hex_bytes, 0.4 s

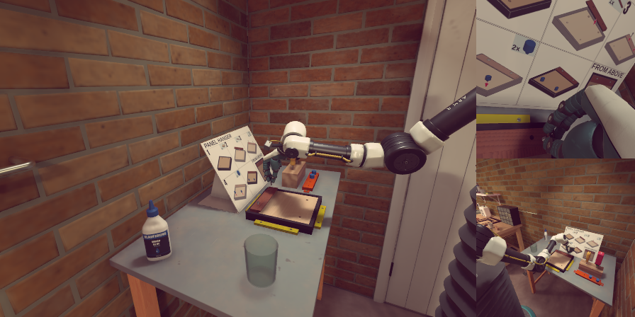R 122 357 850, 1 100 0, -51 0 86, 2, tips 15 39 125, 24 56 125, 7 55 125, -10 41 59, -22 40 53. Base. Camera 448, -1 30 95, 100 4 0

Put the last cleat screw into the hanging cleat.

85181687C7EE7FD7B8FFF800800800800800800800800800800800800800800800800800800
